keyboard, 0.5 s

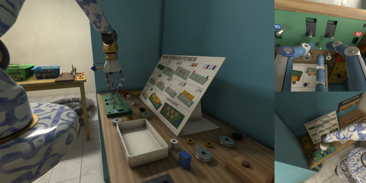R -120 184 671, 3 99 10, 7 -10 99, 29, tips 0 -23 147, 19 11 147, -19 11 147. Base. Camera 280, 0 29 96, 100 -1 0

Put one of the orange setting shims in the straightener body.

> d20 r8 w132 i6 q11 j2 z2
